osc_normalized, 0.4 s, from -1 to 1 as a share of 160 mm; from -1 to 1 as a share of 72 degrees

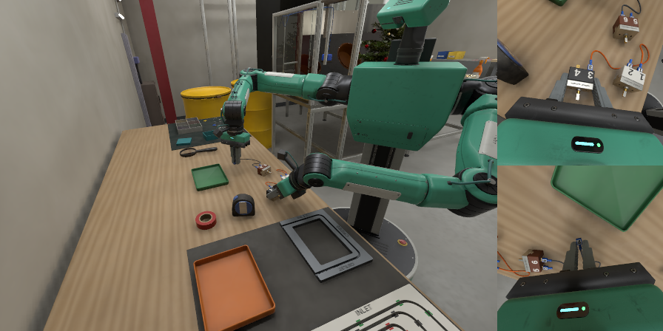R 459 -504 49, 6 0 -100, 6 -100 1, 9. L 545 -272 23, -19 -67 -72, -96 27 0, 45. Camera 1108 10 479, -72 -50 -48, -55 83 -4

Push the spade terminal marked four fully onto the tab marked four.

[0.274, 0.543, -0.019, -0.009, -0.002, 0.576, 1.00, 0.000, 0.004, 0.000, 0.000, 0.000, 0.000, 0.43]
